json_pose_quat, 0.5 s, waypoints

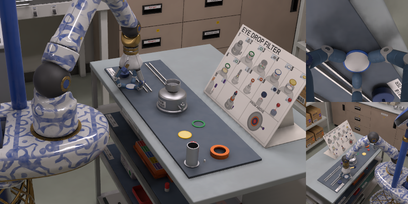R 351 375 9, 0 0 -100, -59 81 0, 40, tips 0 -28 133, 24 14 133, -25 14 133. Base. Camera 103 -1398 949, 16 86 -49, 98 -17 2
{"arm": {"position": [0.351, 0.375, 0.009], "rotation": [0.002, -0.309, 0.951, 0.002], "gripper": 0.040, "thumb": [0.000, -0.028, 0.133], "index": [0.024, 0.014, 0.133], "middle": [-0.025, 0.014, 0.133]}, "base": [0.000, 0.000, 0.000]}

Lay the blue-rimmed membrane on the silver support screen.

{"arm": {"position": [0.352, 0.374, 0.025], "gripper": 0.025, "thumb": [0.000, -0.022, 0.130], "index": [0.017, 0.009, 0.128], "middle": [-0.017, 0.010, 0.129]}}
